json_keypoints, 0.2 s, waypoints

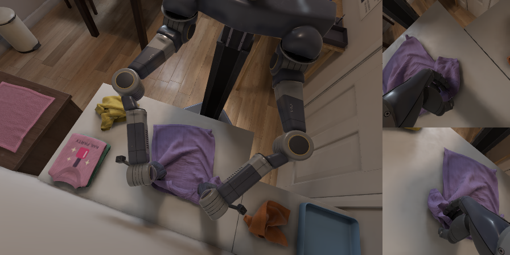R 600 -121 812, 42 -6 -91, -90 13 -42, 33, tips 15 23 124, 21 70 125, 4 71 125, -13 71 121, -27 73 109. L 593 144 812, 42 6 -91, 90 12 42, 31, tips 15 -24 124, 21 -70 126, 4 -70 125, -13 -70 122, -28 -72 109. Base. Camera 657 34 1615, -41 -9 -91, -37 92 7
{"right": {"points": [549.4, -114.0, 921.0, 623.4, -124.7, 823.5, 575.9, -118.0, 801.1], "thumb": [14.8, 22.9, 124.3], "index": [20.9, 70.4, 125.0], "middle": [3.7, 71.4, 125.0], "ring": [-12.6, 71.3, 121.5], "little": [-27.1, 73.1, 109.4]}, "left": {"points": [542.2, 137.0, 920.6, 615.5, 146.9, 822.8, 569.7, 140.7, 801.1], "thumb": [14.7, -24.1, 124.2], "index": [21.1, -70.0, 125.6], "middle": [4.0, -70.3, 125.1], "ring": [-12.8, -70.3, 121.7], "little": [-27.6, -72.4, 109.2]}, "base": [0.0, 0.0, 0.000]}

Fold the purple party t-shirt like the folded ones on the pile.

{"right": {"points": [550.8, -113.4, 926.6, 625.1, -124.6, 829.0, 574.9, -117.1, 805.8], "thumb": [14.8, 20.9, 124.3], "index": [20.9, 72.4, 125.0], "middle": [3.8, 71.8, 125.0], "ring": [-12.6, 73.3, 121.5], "little": [-27.1, 75.1, 109.4]}, "left": {"points": [543.8, 137.5, 928.4, 617.7, 147.8, 830.4, 567.9, 140.5, 807.7], "thumb": [14.7, -21.1, 124.2], "index": [21.1, -73.0, 125.6], "middle": [4.0, -72.3, 125.1], "ring": [-12.8, -73.3, 121.7], "little": [-27.6, -75.4, 109.2]}}
